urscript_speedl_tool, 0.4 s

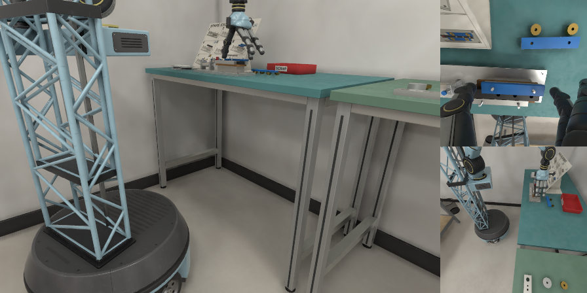R 79 11 1266, 0 100 1, 64 1 -77, 152, tips 0 -89 176, 30 124 157, 0 87 178, -30 124 157. Base. Camera 951, 0 35 94, 100 -1 0

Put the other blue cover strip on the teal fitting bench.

speedl(in_tool([0.001, 0.000, 0.016, 0.00, 0.00, 0.00]), a=5)
rq_move(0)
set_thumb([0.000, 0.003, 0.001])
set_index([0.000, 0.000, 0.000])
set_middle([0.000, 0.000, 0.000])
set_ring([0.000, 0.000, 0.000])
set_base([0.000, 0.000, 0.000])
